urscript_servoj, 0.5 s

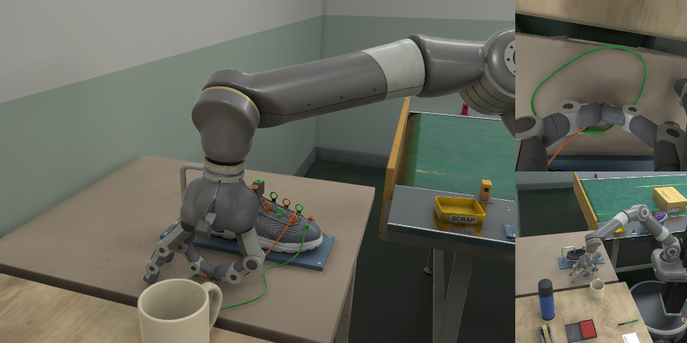R joints 6 42 51 73 -61 88 0, 671 259 18, 10 2 -99, 94 31 10, 0, tips 0 -11 158, 30 94 176, 0 7 161, -30 95 176. Torso joints 540. Camera 279 761 452, 49 -79 -37, -85 -53 1
servoj([0.1085, 0.7406, 0.8910, 1.2738, -1.0681, 1.5340, -0.0038])
rq_move(255)
set_thumb([0.000, -0.011, 0.158])
set_index([0.030, 0.094, 0.176])
set_middle([0.000, 0.007, 0.161])
set_ring([-0.030, 0.095, 0.176])
set_torso([0.540])

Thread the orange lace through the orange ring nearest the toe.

servoj([0.1143, 0.7379, 0.8952, 1.2843, -1.0607, 1.5283, -0.0001])
set_thumb([0.000, -0.005, 0.155])
set_index([0.030, 0.095, 0.176])
set_middle([0.000, -0.004, 0.155])
